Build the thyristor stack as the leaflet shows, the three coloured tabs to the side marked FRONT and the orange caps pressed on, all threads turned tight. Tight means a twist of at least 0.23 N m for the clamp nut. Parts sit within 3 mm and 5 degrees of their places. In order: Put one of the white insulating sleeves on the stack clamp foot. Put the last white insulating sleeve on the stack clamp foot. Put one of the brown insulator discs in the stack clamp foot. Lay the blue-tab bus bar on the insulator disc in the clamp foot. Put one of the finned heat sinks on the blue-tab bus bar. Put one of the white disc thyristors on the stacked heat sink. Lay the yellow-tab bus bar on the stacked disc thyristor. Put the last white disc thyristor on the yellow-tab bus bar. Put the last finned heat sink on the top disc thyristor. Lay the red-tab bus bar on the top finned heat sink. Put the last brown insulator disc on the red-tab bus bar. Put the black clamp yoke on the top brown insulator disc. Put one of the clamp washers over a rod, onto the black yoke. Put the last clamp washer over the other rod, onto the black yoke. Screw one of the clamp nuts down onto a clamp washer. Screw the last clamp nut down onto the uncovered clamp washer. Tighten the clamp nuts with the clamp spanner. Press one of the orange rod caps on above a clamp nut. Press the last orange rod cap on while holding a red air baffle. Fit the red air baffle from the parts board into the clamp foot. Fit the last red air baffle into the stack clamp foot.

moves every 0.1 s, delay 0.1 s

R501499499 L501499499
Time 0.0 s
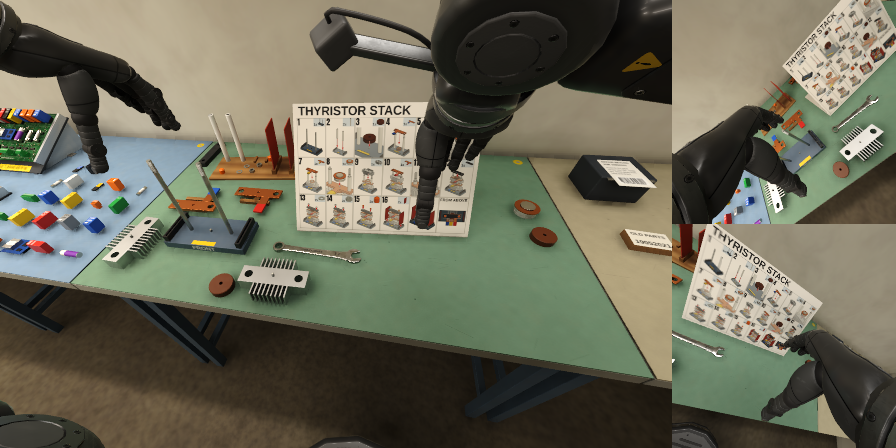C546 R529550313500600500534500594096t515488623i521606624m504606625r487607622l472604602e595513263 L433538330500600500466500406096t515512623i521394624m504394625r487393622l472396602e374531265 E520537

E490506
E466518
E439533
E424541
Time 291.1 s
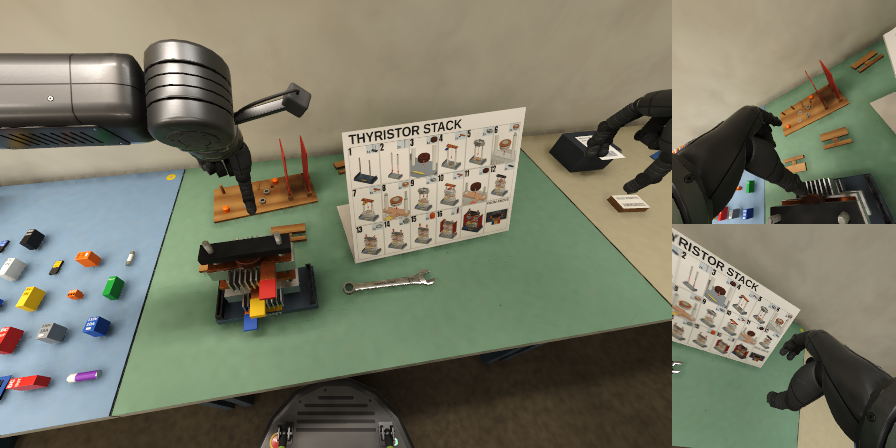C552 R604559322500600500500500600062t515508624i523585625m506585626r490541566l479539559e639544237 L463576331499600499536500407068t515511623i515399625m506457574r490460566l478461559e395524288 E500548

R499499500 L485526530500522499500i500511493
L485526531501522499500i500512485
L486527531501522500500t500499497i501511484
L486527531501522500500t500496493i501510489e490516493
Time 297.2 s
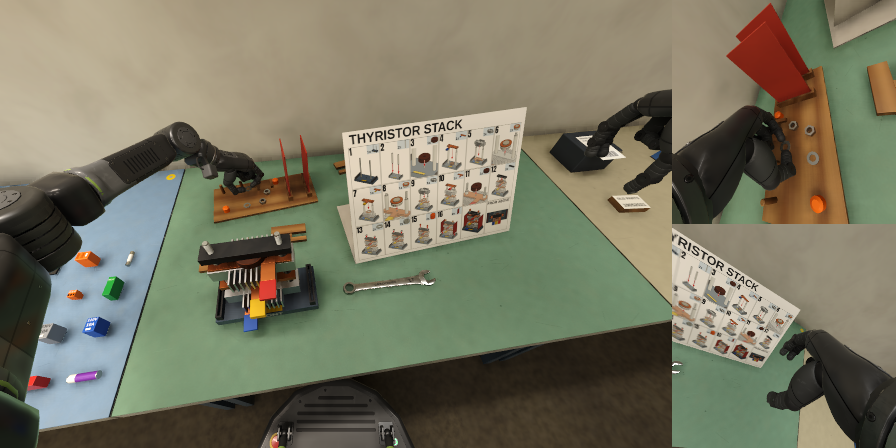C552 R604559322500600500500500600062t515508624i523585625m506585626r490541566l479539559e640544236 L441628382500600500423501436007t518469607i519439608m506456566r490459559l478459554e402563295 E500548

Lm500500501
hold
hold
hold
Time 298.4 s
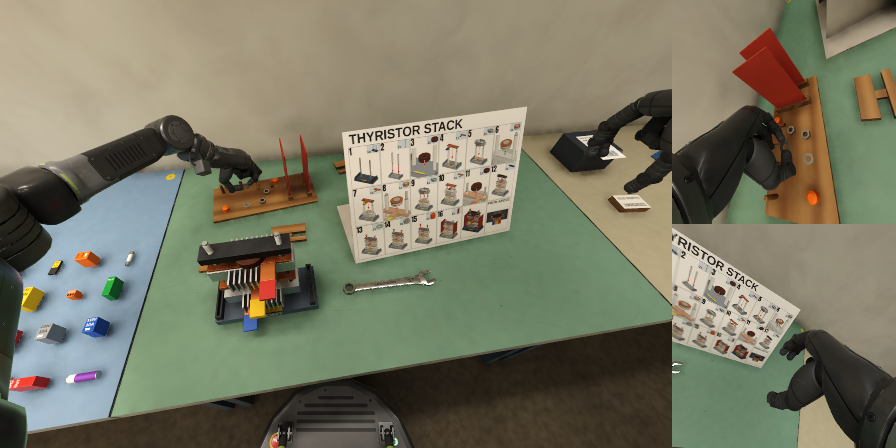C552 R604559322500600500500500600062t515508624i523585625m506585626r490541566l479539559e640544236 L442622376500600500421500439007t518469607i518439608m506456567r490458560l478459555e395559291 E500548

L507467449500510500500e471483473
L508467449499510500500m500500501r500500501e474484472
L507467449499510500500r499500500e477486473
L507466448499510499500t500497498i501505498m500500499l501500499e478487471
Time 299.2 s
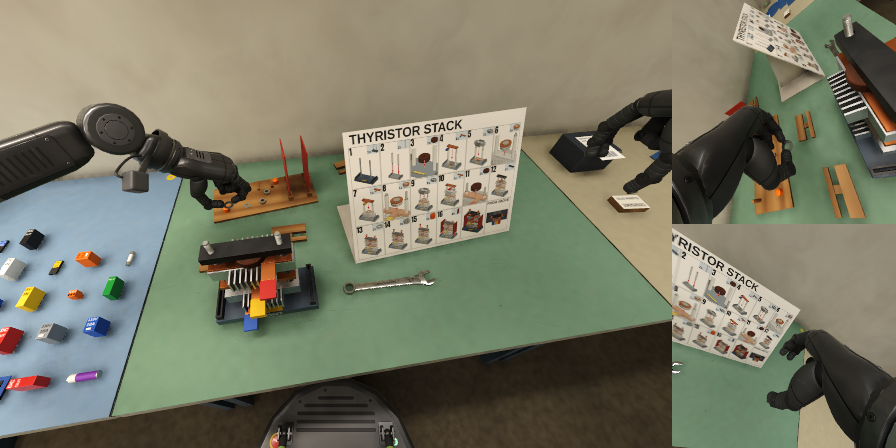C552 R604559322500600500500500600062t515508624i523585625m506585626r490541566l479539559e640544237 L448596336500600500407500463006t518468607i518440608m506456566r490458559l478459553e375546268 E500548

L507466449499510500500
L507466450499510500500
L507469452499510500500
L505477459499509500500
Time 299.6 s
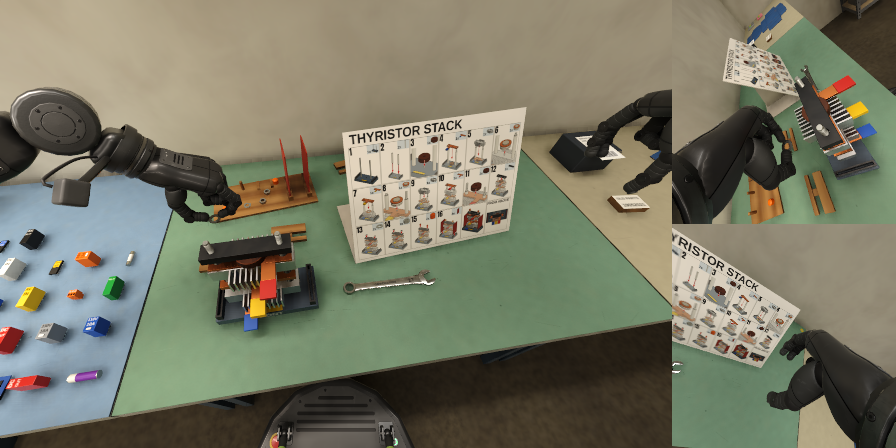C552 R604559322500600500500500600062t515508624i523585625m506585626r490541566l479539559e640544237 L451585319500600500404500473006t518468607i518440608m506455565r490457558l478459552e372545261 E500548

L504485467499507499500
L503496480499504499500
L501504490e498498494
L500506497500501500500t499498499i500504499m500501501r500501501l500501501
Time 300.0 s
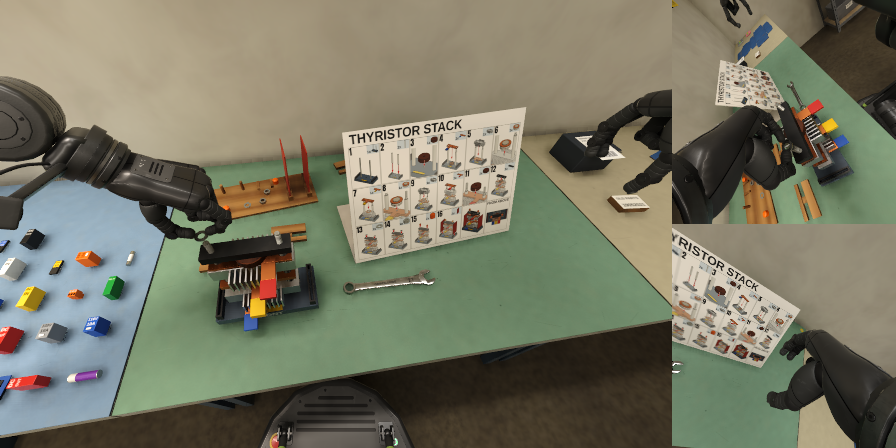C552 R604559322500600500500500600062t515508624i523585625m506585626r490541566l479539559e640544237 L452579305500600500402500483006t518468607i518440608m506455565r490457558l478459552e369544256 E500548

Lm500501502
Li501504498r500501502l501501502
L500500501499500500500m500500502
hold
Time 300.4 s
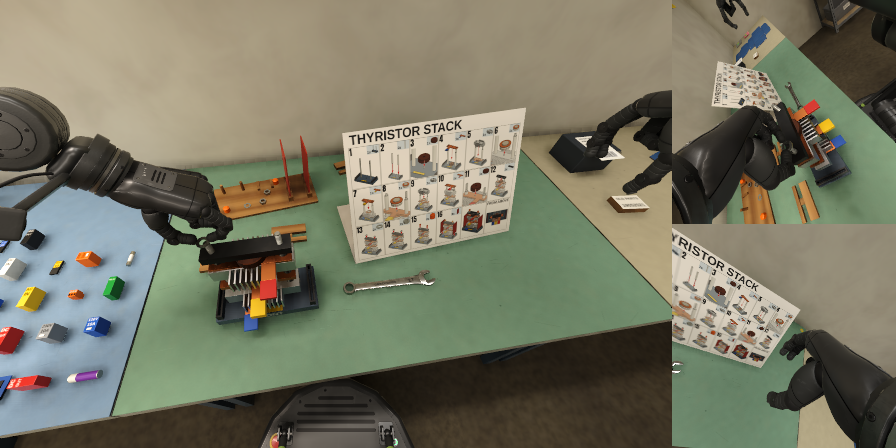C552 R604559322500600500500500600062t515508624i523585625m506585626r490541566l479539559e640545237 L452581305500600500401500483006t518468607i518440609m506456566r490459559l478460554e369544255 E500548

hold
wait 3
L500500501
hold
hold
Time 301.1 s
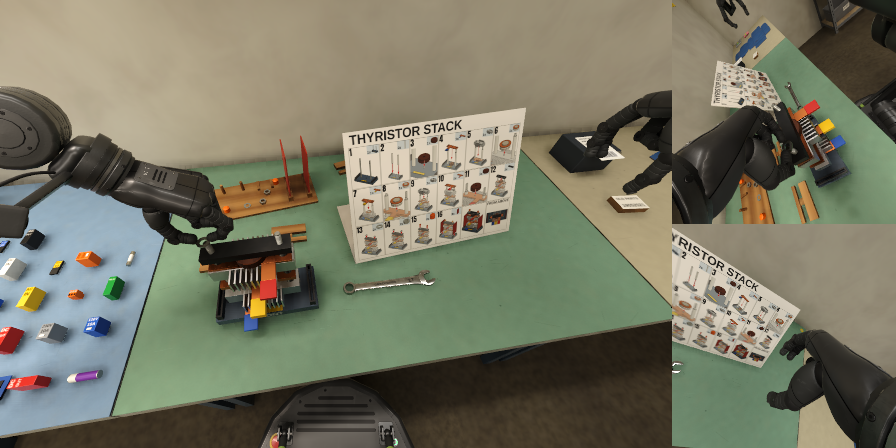C552 R604559322500600500500500600062t515508624i523585625m506585626r490541566l479539559e640545237 L453581305500600499401500483006t517468607i518440608m506456567r490459560l479460554e369544256 E500548

L500499500
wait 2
L499503502
L499506503
L499508503
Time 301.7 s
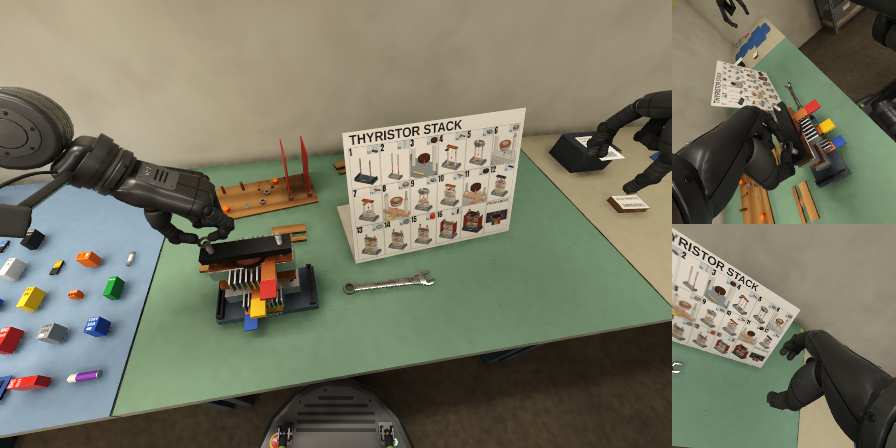C552 R604559322500600500500500600062t515508624i523585625m506585626r490541566l479539559e640545237 L453582306500600499401500483006t517468607i518440608m506456567r490459560l479460554e369544256 E500548

L499507502
hold
hold
hold
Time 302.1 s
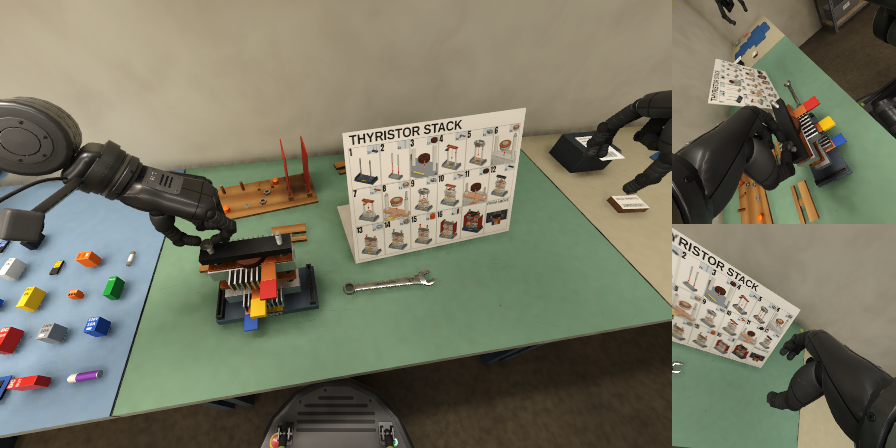C552 R604559322500600500500500600062t515508624i523585625m506585626r490541566l479539559e640545237 L452584306500600499401500483006t517468607i518440608m506456567r490459560l479460554e370544256 E500548

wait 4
L500505500
L500511500499501501500t501498498r500500501
L499512500499501502500
L500509500
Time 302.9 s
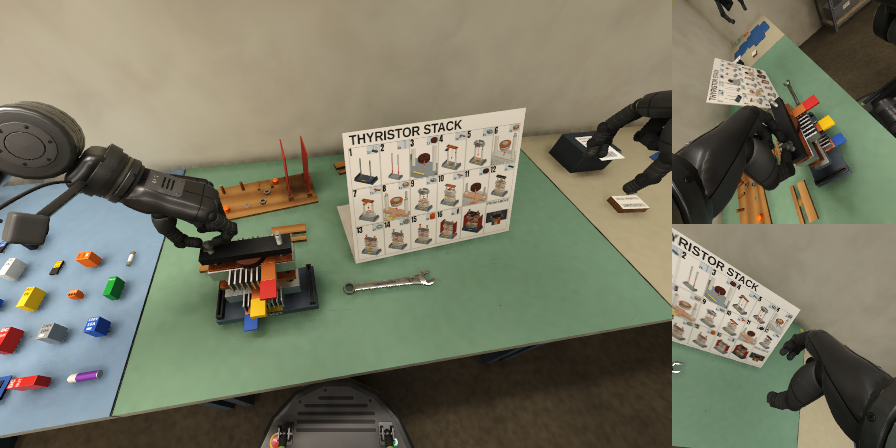C552 R604559322500600500500500600062t515508624i523585625m506585626r490541566l479539559e640545237 L452586306500600499401500483006t517468607i518440608m506456567r490459560l479460554e369545256 E500548

L500505500
hold
hold
hold
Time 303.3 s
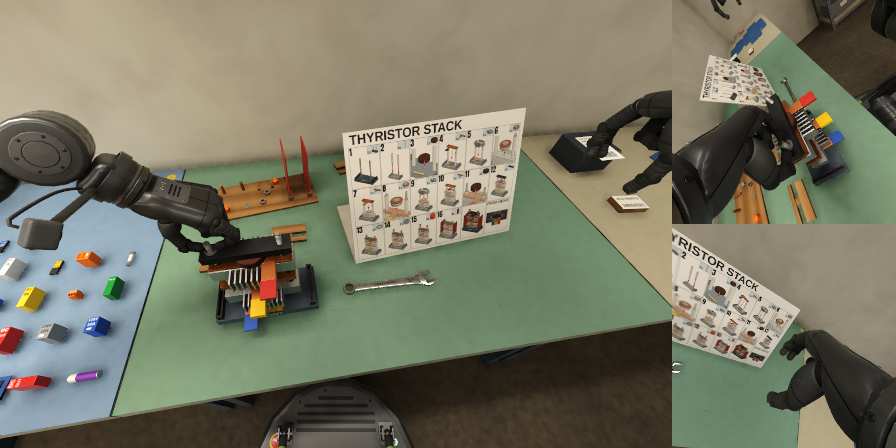C552 R604559322500600500500500600062t515508624i523585625m506585626r490541566l479539559e640545237 L452589306498600498401498484006t518468607i518440608m506456567r490459561l479460555e370545257 E500548

Lt500499499i500502499
Lt501500500i500501500
Lt500501500i500499500
Lt500502500i500498500
Lt500503500i500497500
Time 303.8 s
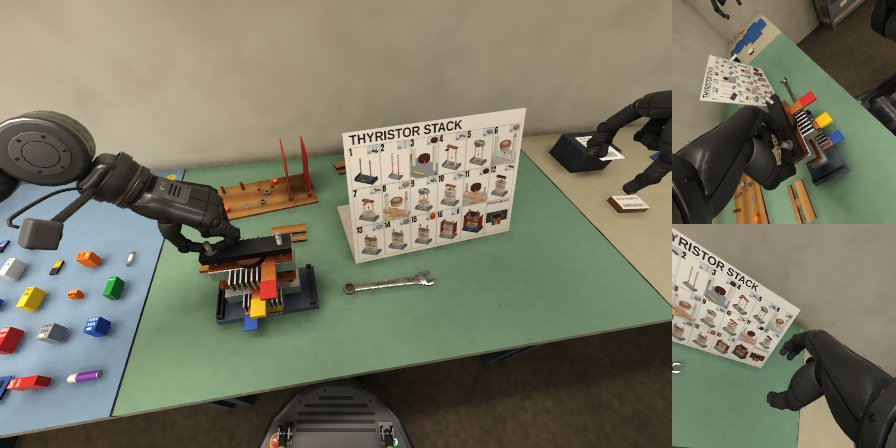C552 R604559322500600500500500600062t515508624i523585625m506585626r490541566l479539559e640545237 L452589306498600498401498484006t518469607i518440608m506456567r490459561l479460555e370545257 E500548

Lt499506500i499493500m500500502r500500502l500500501
Li499493500m500501504r500501503l500501502
Lm500501505l500501504
Lm500500504r500501503
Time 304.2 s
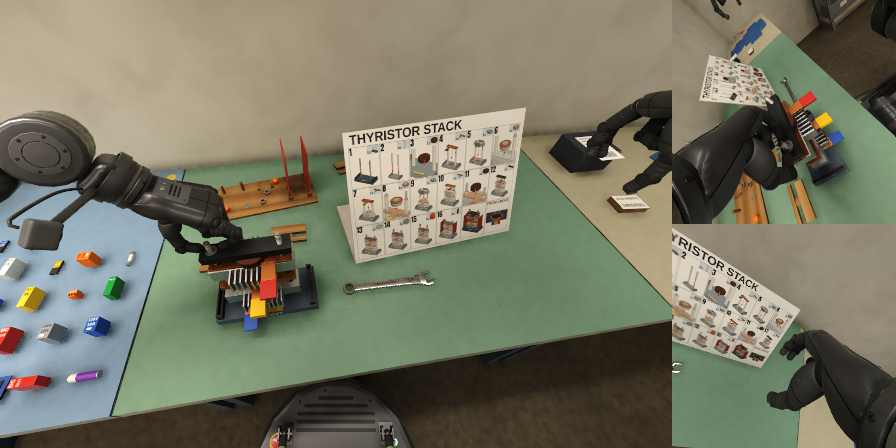C552 R604559322500600500500500600062t515508624i523585625m506585626r490541566l479539559e640545237 L452589306498600499401498484014t518474607i518434608m506456569r490459562l479460556e370545257 E500548

Lm500500503r500500502
L499496500r500500502l500500501
L499489500m500500501
L499480500
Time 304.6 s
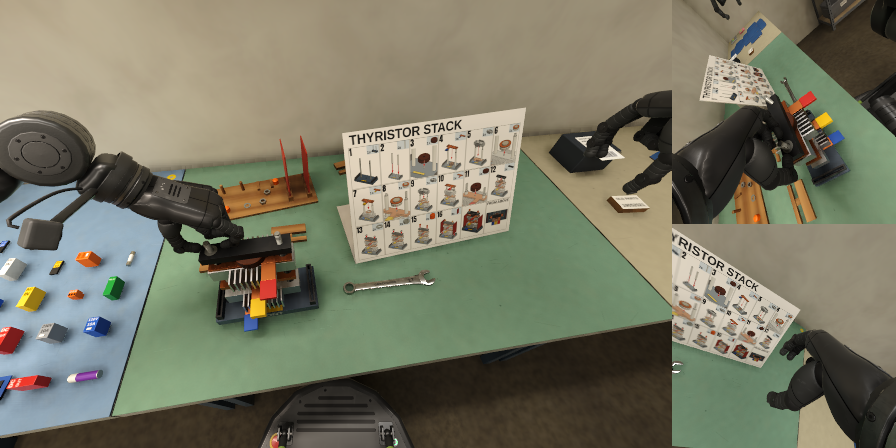C552 R604559322500600500500500600062t515508624i523585625m506585626r490541566l479539559e640545237 L452588306498600499401498484016t517475607i517432608m506457574r490460565l478461559e370545257 E500548

L500474500
L500472500t500499499l501500501
L500476500
L499481500
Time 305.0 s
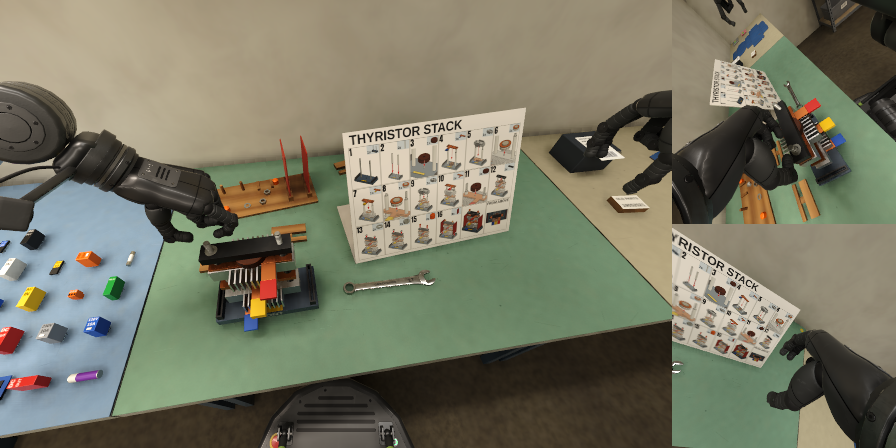C552 R604559322500600500500500600062t515508624i523585625m506585626r490541566l479539559e640545237 L452580306498600499401498484016t517475607i517432608m506457574r490460566l478461559e370543258 E500548

L500487500
L500491500
hold
hold
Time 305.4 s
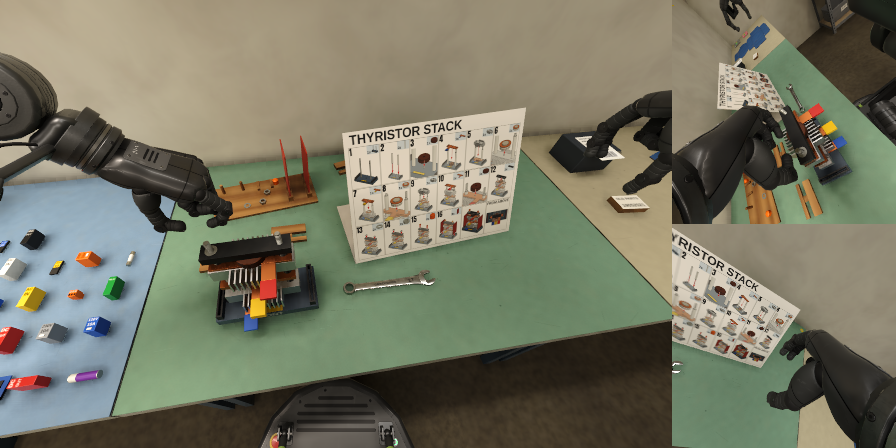C552 R604559322500600500500500600062t515508624i523585625m506585626r490541566l479539559e640545237 L452574306498600499401498484016t517475606i517432608m506457574r490460566l479461560e371542258 E500548

L499500500
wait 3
L498505508500498500500t500501500i500499499
L496512518500495500500
L494520530500492500500e502502507
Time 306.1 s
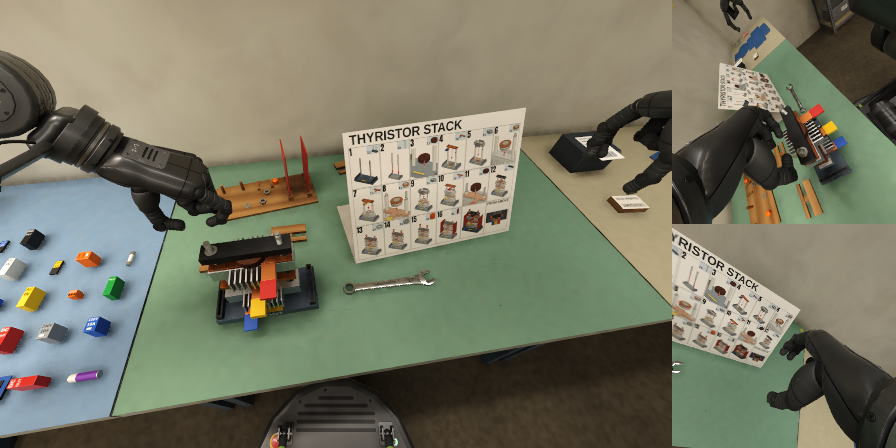C552 R604559322500600500500500600062t515508624i523585625m506585626r490541566l479539559e640545237 L452575308498600499402498483016t517475606i517431608m506457574r490460566l479461560e371543259 E500548

L492526539501490500500e503503509
L491530544501489500500e505505513
L491533547501488499500e507507516
L491533548501487499500
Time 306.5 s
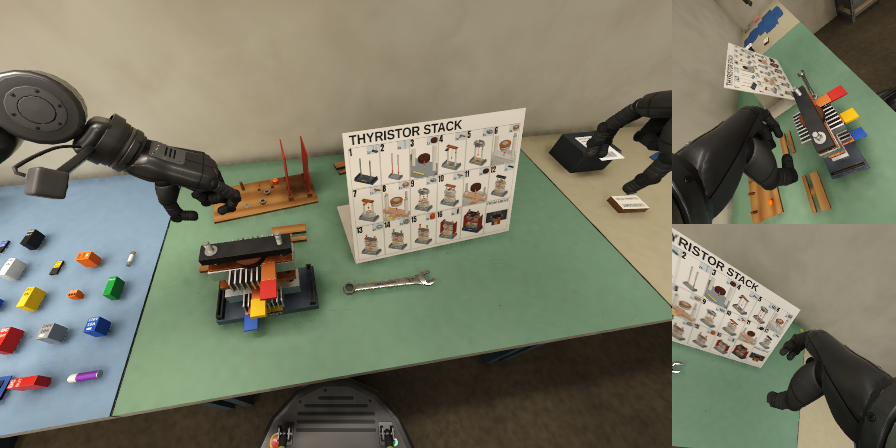C552 R604559322500600500500500600062t515508624i523585625m506585626r490541566l479539559e640545237 L449585322499600499405498470017t517475606i517431607m506457574r490460566l479461560e373544264 E500548

L491532548501487500500
L491532547501487500500
L490532547501488500500
L490533547501488500500
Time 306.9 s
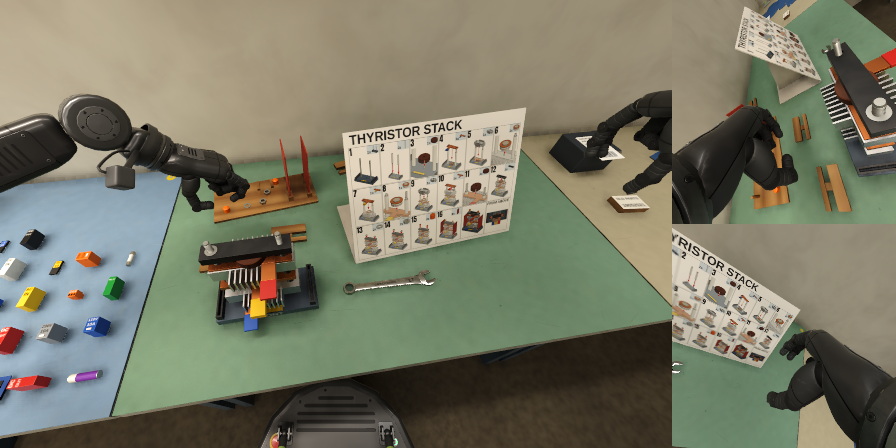C552 R604559322500600500500500600062t515508624i523585625m506585626r490541566l479539559e640545237 L447596338499600499410499456017t517475606i517431607m506457574r490460566l479461560e376547270 E500548

L490533547501487500500e517510525
L491532547501487500500e518510524
L491531547502487500500e519512523
L492531545502488500500e522514525
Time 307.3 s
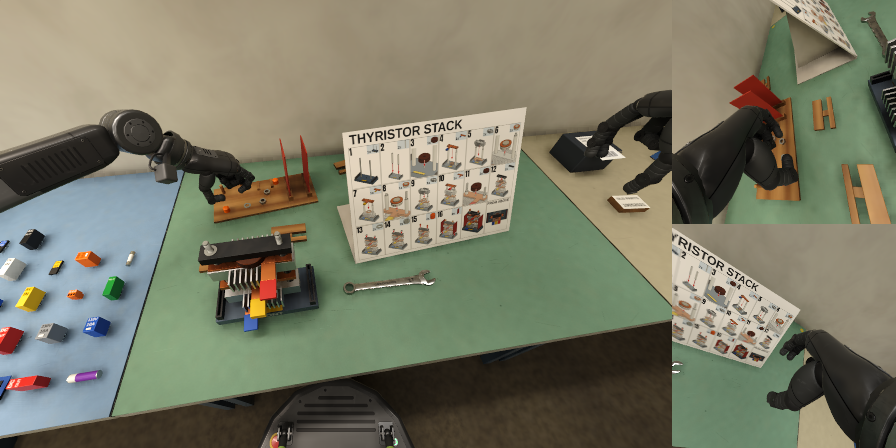C552 R604559322500600500500500600062t515508624i523585625m506585626r490541566l479539559e640545237 L443609356500600499418499442017t517475606i517431607m506457574r490460566l479461560e382551279 E500548

L492531541502489500500
L494529530501492500500
L496525518501495500500
L498519508
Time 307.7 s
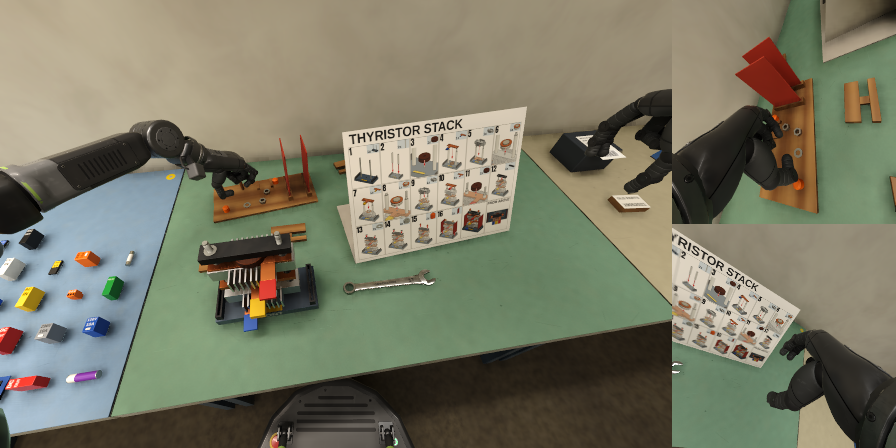C552 R604559322500600500500500600062t515508624i523585625m506585626r490541566l479539559e640544236 L440622372500600499428499431017t517475606i517431607m506457574r490460566l479461560e391558288 E500548

L499513503
hold
L500502500
hold
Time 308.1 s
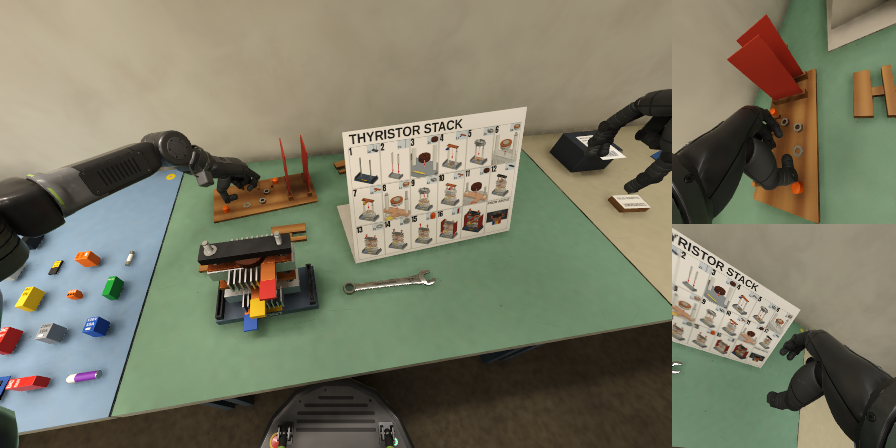C552 R604559322500600500500500600062t515508624i523585625m506585626r490541566l479539559e640544236 L440627374500600500428500430017t517475606i517431607m506457574r490460566l479461560e392560289 E500548

hold
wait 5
L500498498
hold
hold
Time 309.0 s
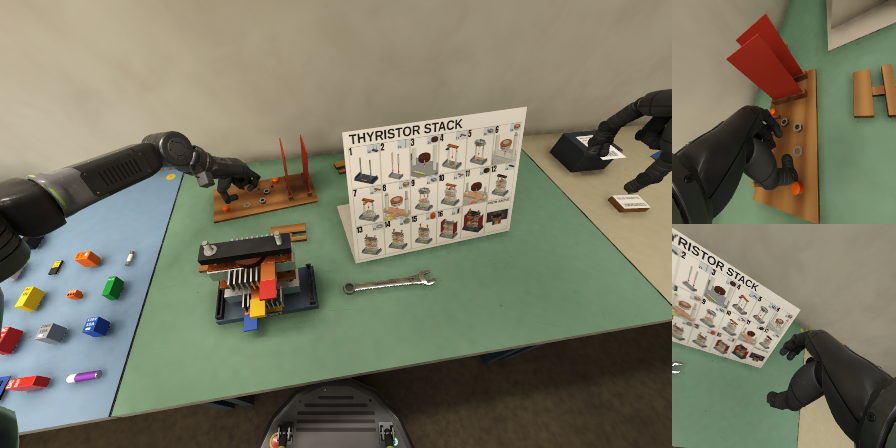C552 R604559322500600500500500600062t515508624i523585625m506585626r490541566l479539559e640544236 L440627373500600500428500430017t517475606i517431607m506457574r490460566l479461560e392560289 E500548

hold
L499508499
L499516498500499499500
L499522498
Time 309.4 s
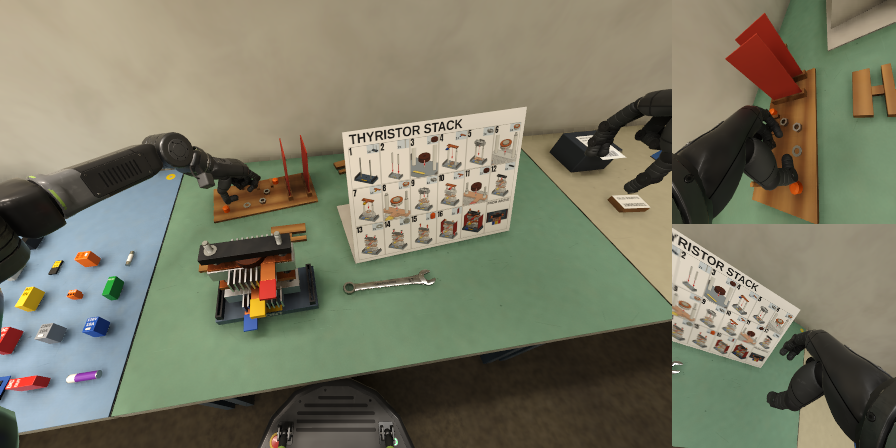C552 R604559322500600500500500600062t515508624i523585625m506585626r490541566l479539559e640544237 L440630373500600500429500430017t517475606i517431607m506457574r490460566l479461560e393561289 E500548

L499520499
L500517499
L500511499
L500505500
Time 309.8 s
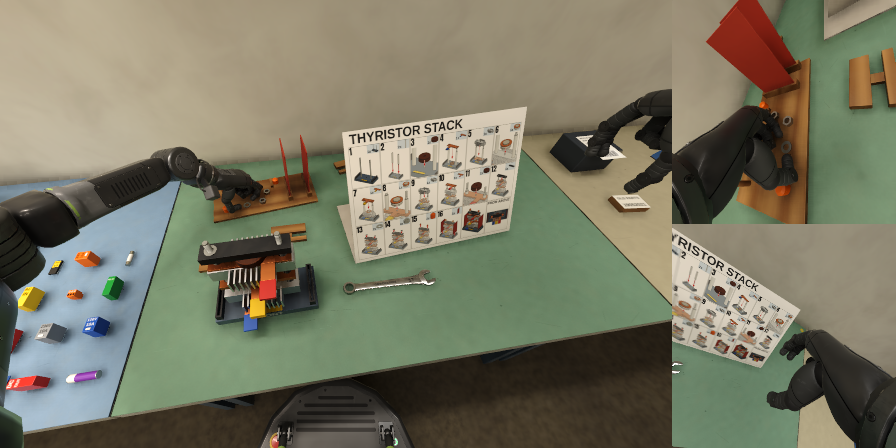C552 R604559322500600500500500600062t515508624i523585625m506585626r490541566l479539559e640544236 L440636373501600500429500430017t517475606i517431607m506457574r490460566l479461560e394565289 E500548

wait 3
L499500499
L499501499
Li499500501
hold
Lt499500501
hold
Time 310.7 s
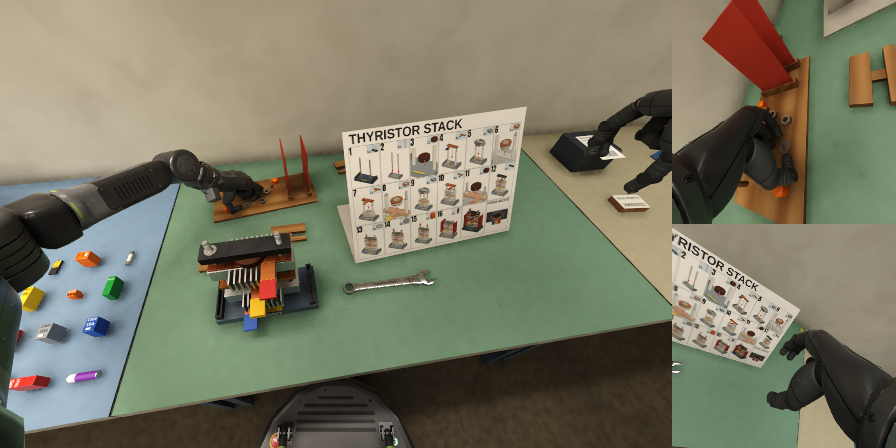C552 R604559322500600500500500600062t515508624i523585625m506585626r490541566l479539559e640544237 L440637373501600501429501430017t517475607i517431607m506457574r490460566l479461560e394566289 E500548

hold
L499501499i500499501
L499500499t500497500i500502501
Lt500495500i500505501
Li501505500
Li501505500
Li501505500
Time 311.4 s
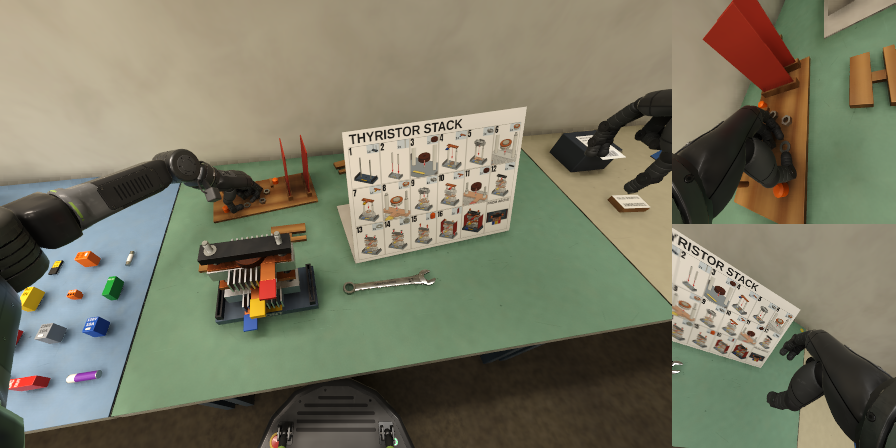C552 R604559322500600500500500600062t515508624i523585625m506585626r490541566l479539559e640544237 L440637373501600500429501430010t517471607i518436608m506457574r490460566l479461560e394566289 E500548

Lt500499500i500505500
Lt500498500i500505500
Lt500497500i500505500
Lt500499500i500501500
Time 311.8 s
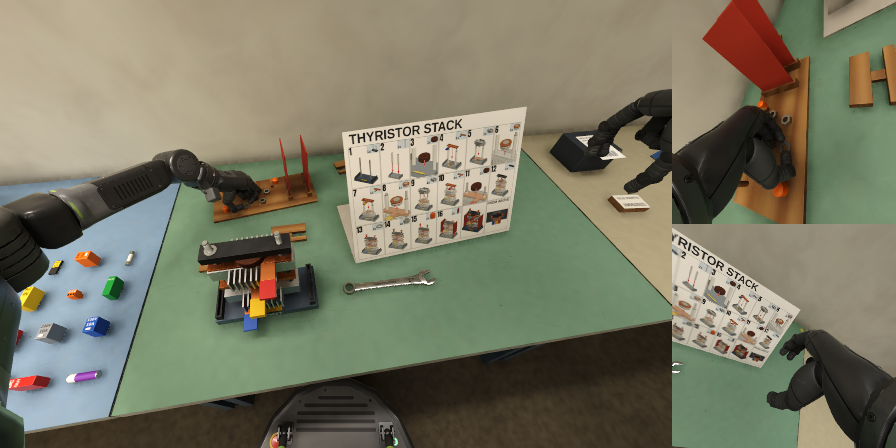C552 R604559322500600500500500600062t515508624i523585625m506585626r490541566l479539559e640544237 L440637373501600500429501430007t517470607i518440608m506457574r490460566l479461560e394566289 E500548

Lt501498499i501502499m500500499r500500499l500500499
Lt501497498i501503498m500500497r500500497l500500497
hold
L500499499t500496498i500505498m500500497r500500497e500496501
L500493499m500500497r500500497l501500498
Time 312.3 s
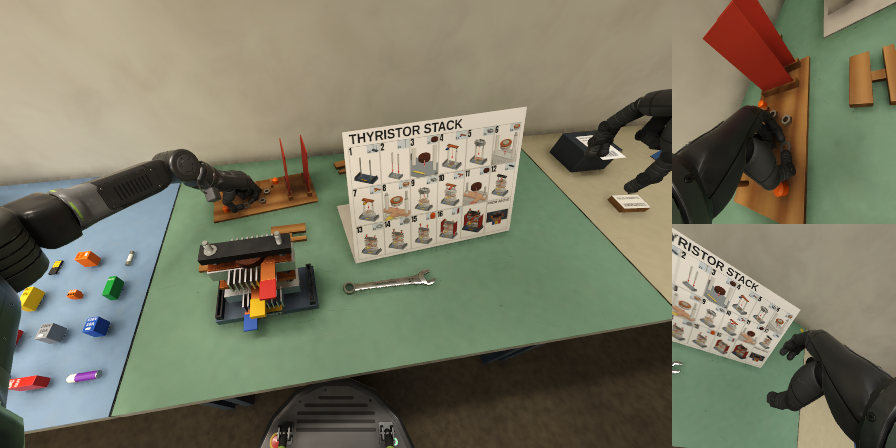C552 R604559322500600500500500600062t515508624i523585625m506585626r490541566l479539559e640544237 L440637373501600500429501430006t518469607i519440608m506457572r490460564l479461558e394566289 E500548

L500486499m500500497l501499498
L499477500
L499473499m500500497r500500497l500500498
L499475500
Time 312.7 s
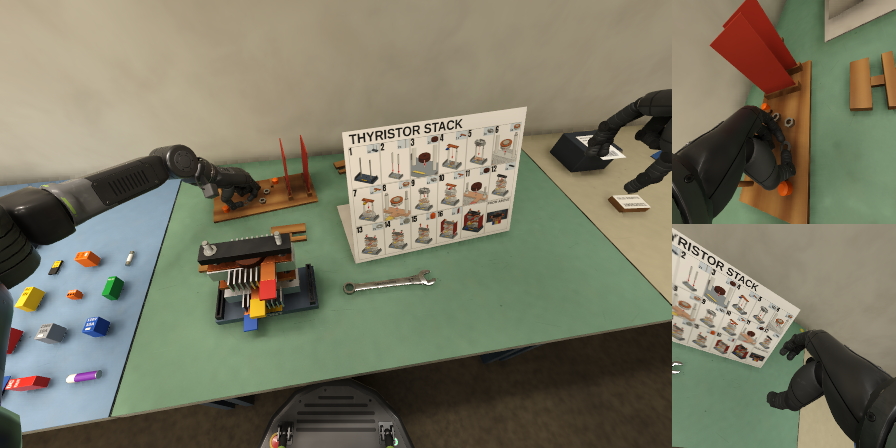C552 R604559322500600500500500600062t515508624i523585625m506585626r490541566l479539559e640544236 L440632373500600500429501430006t518469607i518440608m506457568r490460561l479460555e392561288 E500548

L500483499m500500497r500499498l500500498
L500491500
hold
Lt500497498m500499499r499499499l500499499
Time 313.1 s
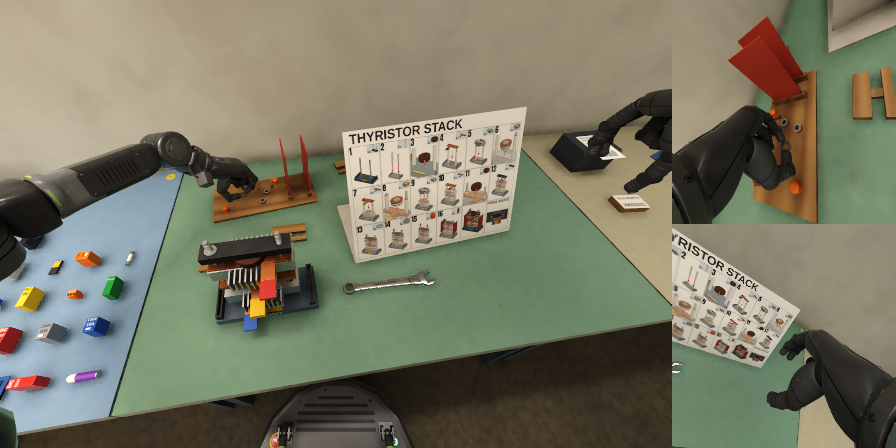C552 R604559322500600500500500600062t515508624i523585625m506585626r490541566l479539559e640544237 L440626373501600500429501430006t518469607i518440608m506457565r490459559l479460553e392560288 E500548

Lt500498498i501504498m500499501r499499500l500499500
Lm500500502r500500501l500500501
hold
Lt499499499m500500502r500500502
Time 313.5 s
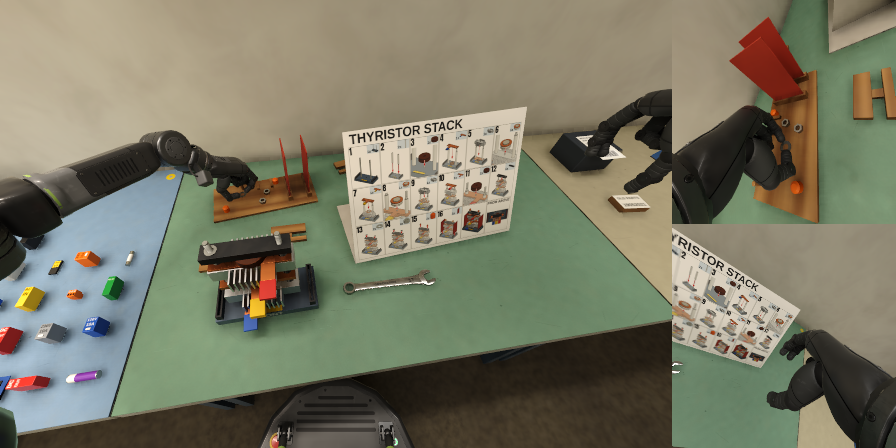C552 R604559322500600500500500600062t515508624i523585625m506585626r490541566l479539559e640544236 L440626373501600500429501430006t518468607i518440608m506456566r490458558l478459553e392560288 E500548

hold
hold
L504493491500502500500
L509486483500505500500
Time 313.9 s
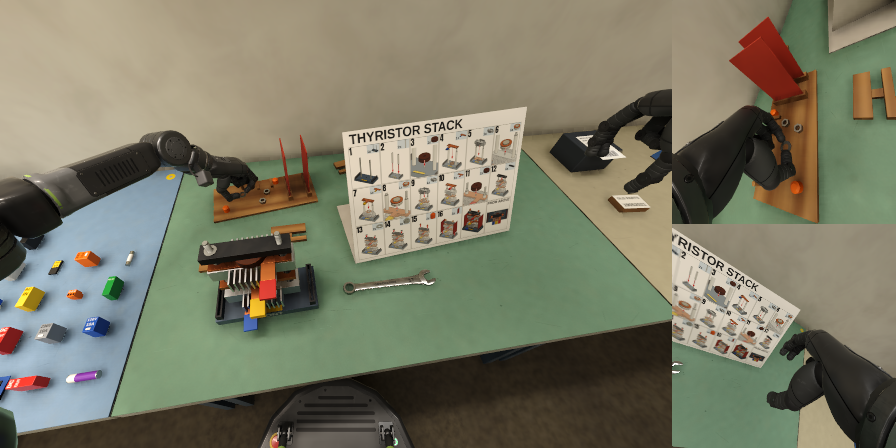C552 R604559322500600500500500600062t515508624i523585625m506585626r490541566l479539559e640544236 L440626373501600500429501430006t518469607i518440608m506456567r490458560l478460554e391559288 E500548

L516477472500508500500e486485488
L521472465500509500500e485482487
L524468460500511500500e485481486
L525467458499511500500
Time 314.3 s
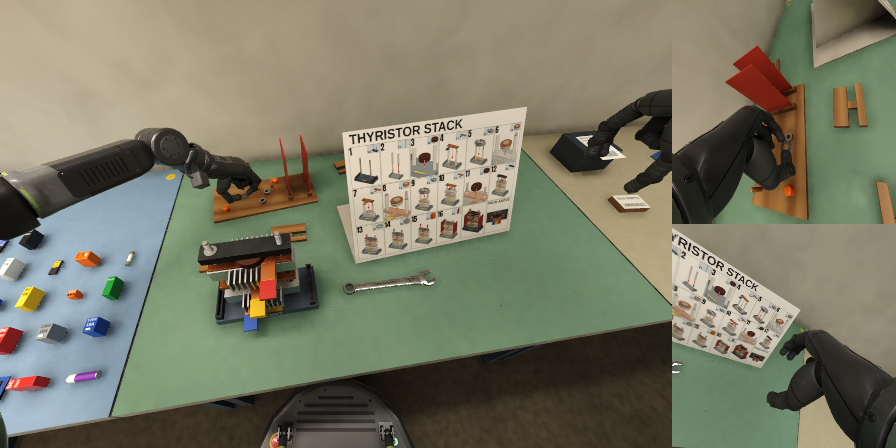C552 R604559322500600500500500600062t515508624i523585625m506585626r490541566l479539559e640544236 L445619364500600500423501436006t517469607i518440608m506456568r490458560l478460554e387555285 E500548

L526466458499512500500
L527466458500512500500t500498498i501505498
L526466457500512500500t500497498m500500499r500500499
L526466457499512500500
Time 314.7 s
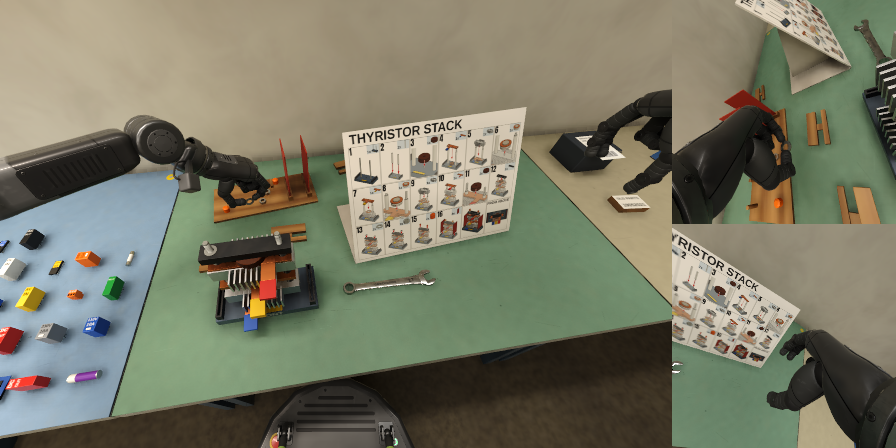C552 R604559322500600500500500600062t515508624i523585625m506585626r490541566l479539559e640544237 L456605347500600501413500450006t518469607i518440608m506456568r490458560l478460554e382548279 E500548

L526466457499511500500m500500498r500500498l500499499e497484495
L526466458499512500500m500500498r500499498
L526466457499512500500l500499499
L526467458499512500500
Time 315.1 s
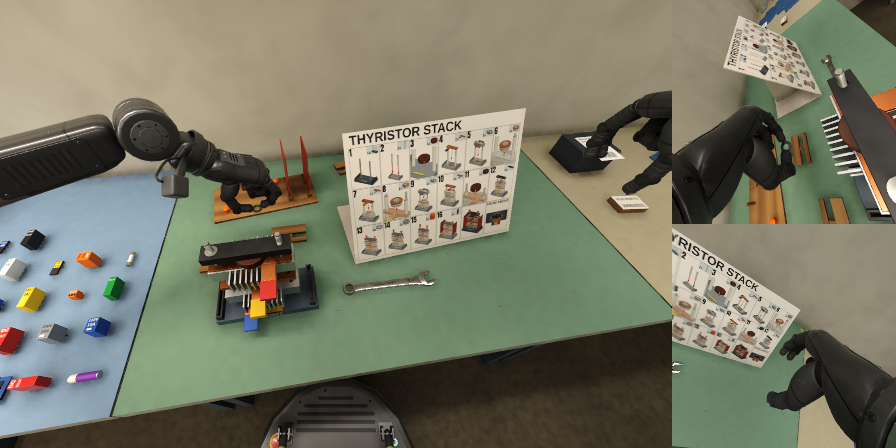C552 R604559323500600500500500600062t515508624i523585625m506585626r490541566l479539559e640545237 L466593331499600500407500464006t518468607i519440608m506456565r490458558l478459553e381544278 E500548

L525467460499511499500
L524469461499511500500
L520477466499509500500e505488505
L516487473500507500500e506490505
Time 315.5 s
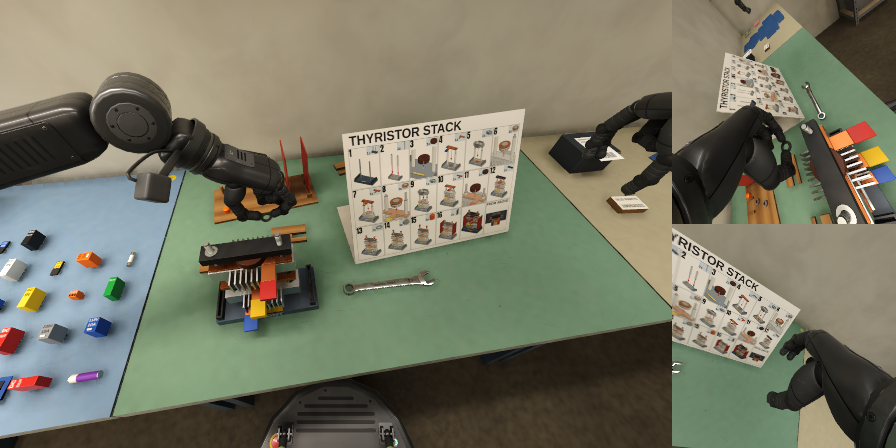C552 R604560323500600500500500600062t515508624i523585625m506585626r490541566l479539559e640545237 L476581316499600500402499478006t518468607i519440608m506456565r490457558l478459553e383539279 E500548

L509498484500505499500e502497502
L504504492
L500506498
hold
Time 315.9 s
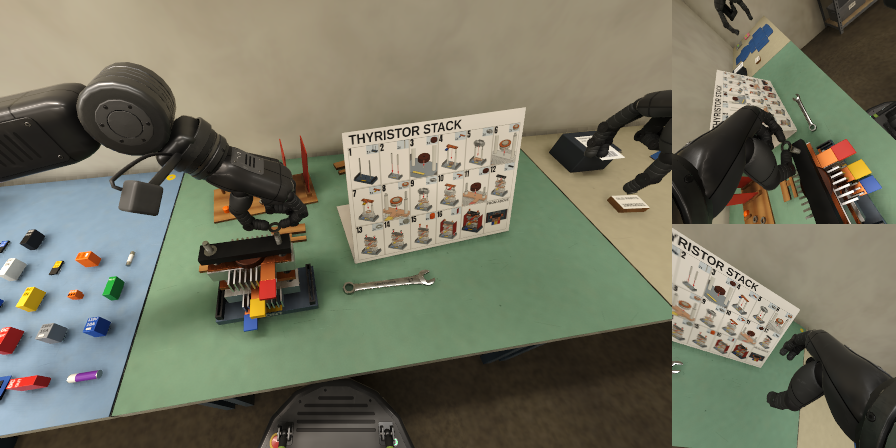C552 R604559322500600500500500600062t515508624i523585625m506585626r490541566l479539559e640545237 L479580310500600500401500483006t518468607i519440608m506456565r490457558l478459553e383538280 E500548

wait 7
L499500500
hold
hold
L499504500
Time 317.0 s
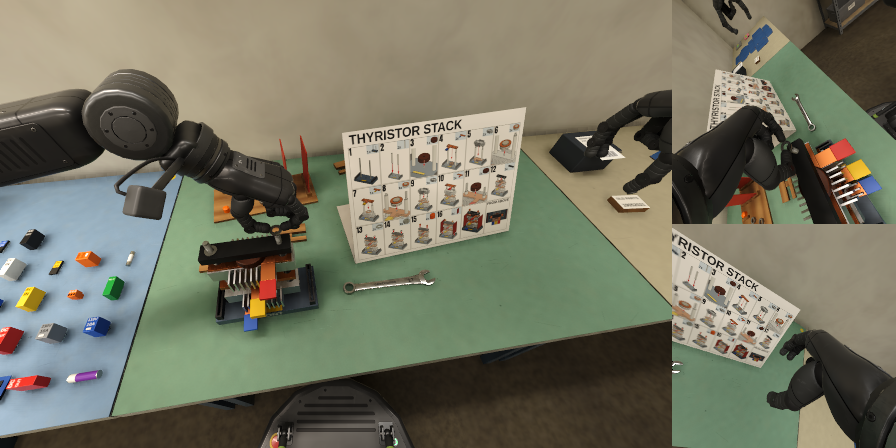C552 R604559322500600500500500600062t515508624i523585625m506585626r490541566l479539559e640545237 L479581310500600500401500483006t518468607i519440608m506456565r490457558l478459553e383538280 E500548

L499508500500500501500
L499509500
L499507500
L499504500
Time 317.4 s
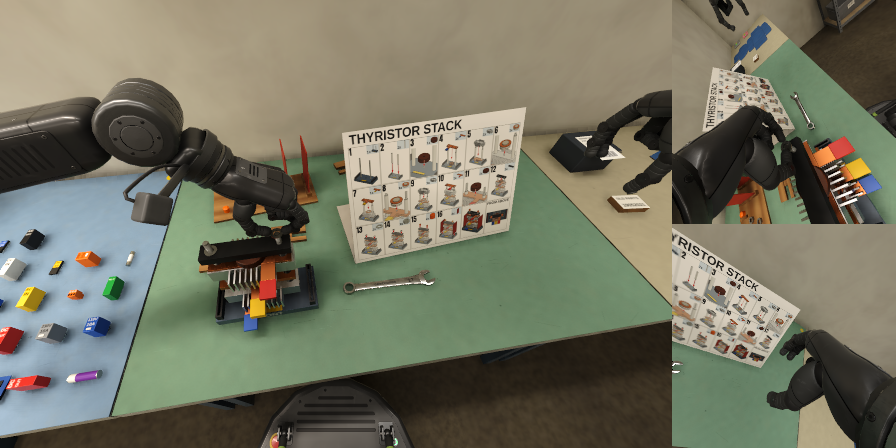C552 R604559322500600500500500600062t515508624i523585625m506585626r490541566l479539559e640545237 L479583310499600500401499483006t518468607i519440608m506456565r490457558l478459553e383539280 E500548

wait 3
Li501506497r500500499l501500499
hold
hold
L499505500
L499510500499500499500
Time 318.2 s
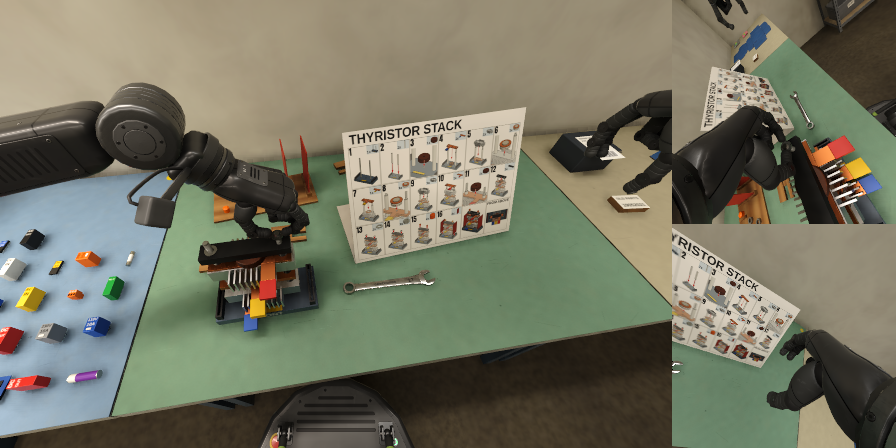C552 R604559322500600500500500600062t515508624i523585625m506585626r490541566l479539559e640545237 L479584310499600500401499483006t518468607i519440608m506456565r490458557l479459552e383539280 E500548

L499512499
L499509500
hold
hold
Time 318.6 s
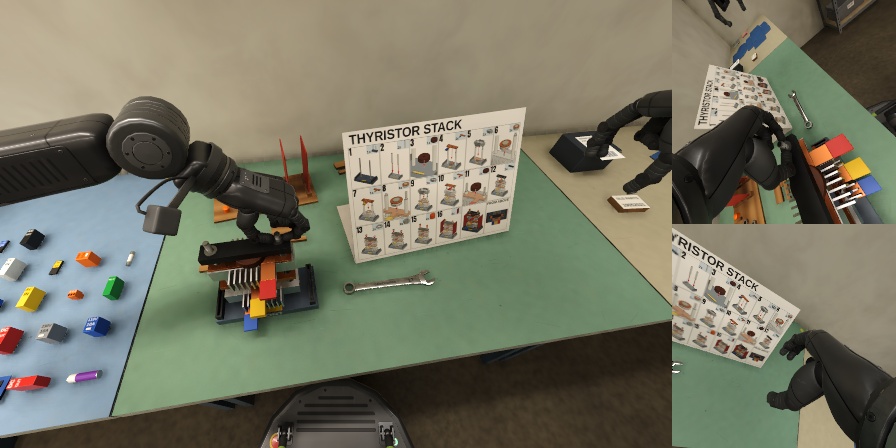C552 R604559322500600500500500600062t515508624i523585625m506585626r490541566l479539559e640545237 L479588310500600499401500483006t518469607i519440608m506456565r490458557l479459552e383541280 E500548

hold
Lt499498499i500505498
Lt500499499i500502499
Lt500501500i500499500
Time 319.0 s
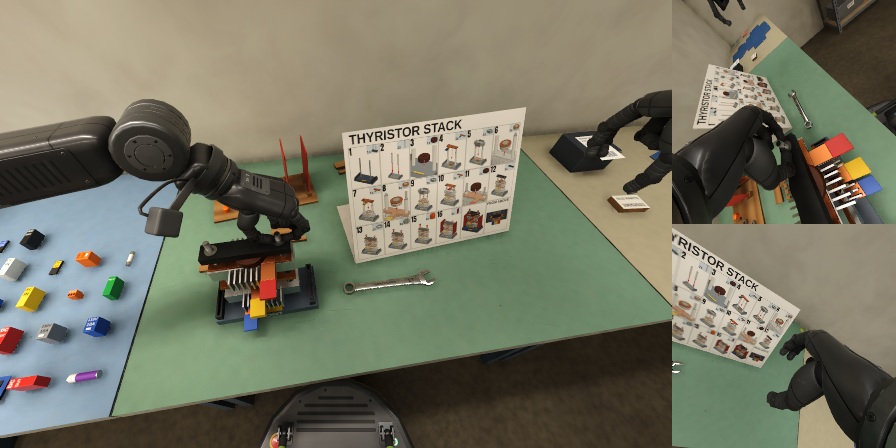C552 R604559322500600500500500600062t515508624i523585625m506585626r490541566l479539559e640545237 L479589310500600499401500483006t518469607i518440608m506456565r490458557l479459552e383542280 E500548

Lt500502500i500498500
Lt500503500i500497500
Lt500505501i500494500m500500502r500501502l500501501
Lt499505500i499493500m500501505r500501504l500502503
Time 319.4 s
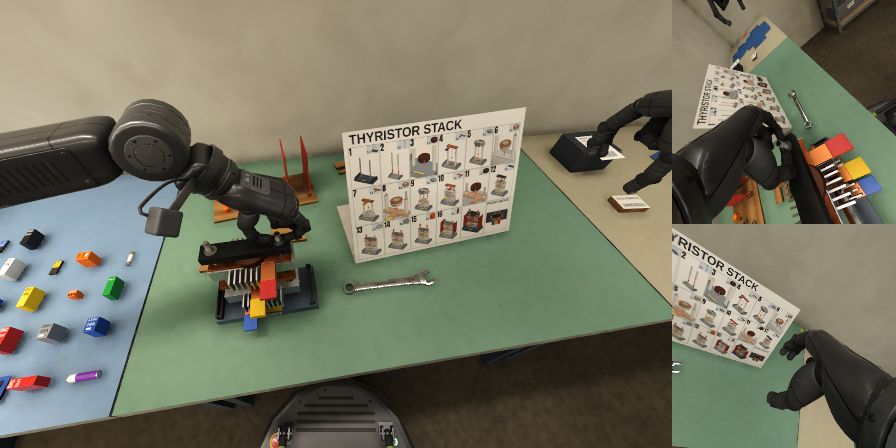C552 R604559322500600500500500600062t515508624i523585625m506585626r490541566l479539559e640545237 L479589310500600499401500483011t518472607i518437608m506456565r490458557l479459552e383542280 E500548

Lm500500506l500502505
Lm500500506r500500504
Lt500500499i499499499m500500504r500499503
L499499499m500500503r500500502l500500502
